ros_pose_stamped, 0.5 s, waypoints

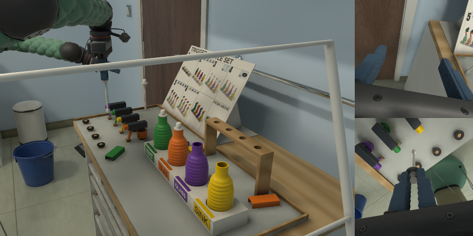R 633 127 216, 0 0 -100, -11 -99 0, 11. L 650 502 152, 91 11 -41, 12 -99 0, 78. Base. Camera 751 -969 498, 11 92 -38, 99 -12 0
right_pose: {position: {x: 0.6327, y: 0.1270, z: 0.2164}, orientation: {x: -0.998, y: 0.056, z: 0.001, w: 0.002}}
right_gripper: {position: 0.0112}
left_pose: {position: {x: 0.6499, y: 0.5024, z: 0.1516}, orientation: {x: -0.837, y: -0.050, z: -0.544, w: 0.033}}
left_gripper: {position: 0.0780}
base: {forward: 0.0000, left: 0.0000, turn_left: 0.000}

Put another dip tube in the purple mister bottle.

right_pose: {position: {x: 0.7312, y: -0.0386, z: 0.2643}, orientation: {x: -0.998, y: 0.056, z: 0.001, w: -0.001}}
right_gripper: {position: 0.0002}
left_pose: {position: {x: 0.6497, y: 0.5027, z: 0.1515}, orientation: {x: -0.837, y: -0.051, z: -0.543, w: 0.032}}
base: {forward: 0.0000, left: 0.0001, turn_left: 0.000}
